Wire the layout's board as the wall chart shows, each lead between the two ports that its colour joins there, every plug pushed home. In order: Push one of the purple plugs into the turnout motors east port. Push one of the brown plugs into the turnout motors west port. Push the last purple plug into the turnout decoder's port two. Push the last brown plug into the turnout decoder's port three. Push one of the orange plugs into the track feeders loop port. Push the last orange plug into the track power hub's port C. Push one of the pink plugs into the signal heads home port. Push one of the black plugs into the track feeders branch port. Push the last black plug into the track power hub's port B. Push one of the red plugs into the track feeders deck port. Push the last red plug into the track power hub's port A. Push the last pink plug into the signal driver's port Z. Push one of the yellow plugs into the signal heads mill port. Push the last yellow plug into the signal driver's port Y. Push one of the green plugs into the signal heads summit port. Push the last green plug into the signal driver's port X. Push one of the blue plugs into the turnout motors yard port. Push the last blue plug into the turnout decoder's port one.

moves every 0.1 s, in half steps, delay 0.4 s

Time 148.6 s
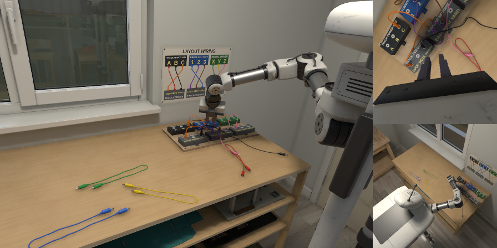C523 R537613524506592539599500484021e617533490

R560502510474468497500
R561502511473468495500
R561502511475468494500
R561502511474470492505
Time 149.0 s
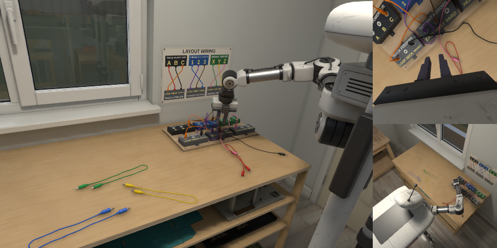C523 R550613526498598522600500506021e633535487

R560502510476470491500e506510499
R561502511475468490500e499508503
R561502511477468489500e494508505
R559502512476468487500e489506505
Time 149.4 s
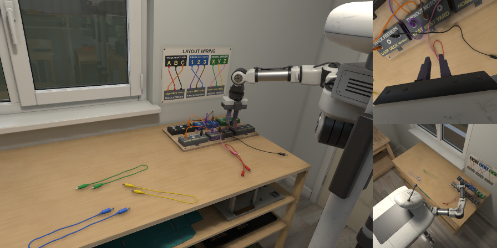C523 R562613529499600503596500529021e641539485

R561502511478468486500e486504507
R561500511479468483500e484504508
R560502510481470483500e480502509
R559502512481470483500e479498508
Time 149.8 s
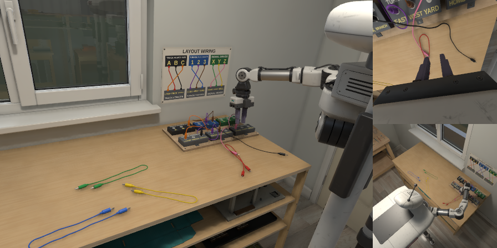C523 R574614531507599487587500549026e642542485

R560502514482468480500
R559500512482468480500
R561502511484468479500e476482505
R561502511485468478500e472476506
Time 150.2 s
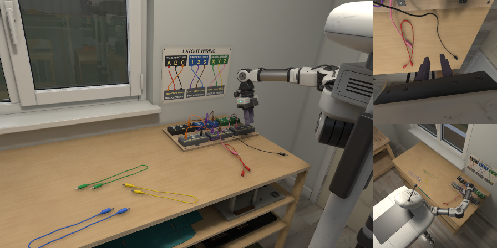C523 R587614533522594475574500567026e639543487

R559504512487468477500e478482504
R558508510487470477500
R557514509489470476500
R558520506491468476500
